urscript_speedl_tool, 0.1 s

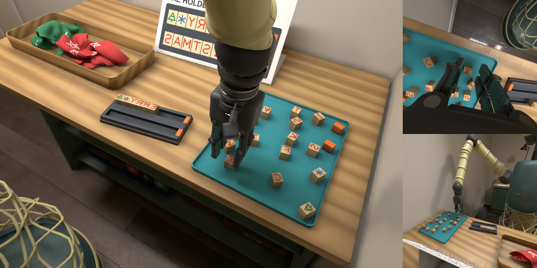R 65 441 373, -1 100 0, -87 -1 49, 35. Base. Camera 523, 1 73 69, 100 -1 0

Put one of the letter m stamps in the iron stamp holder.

speedl(in_tool([-0.001, -0.004, 0.022, 0.00, 0.00, 0.00]), a=5)
rq_move(175)
set_base([0.000, 0.000, 0.00])
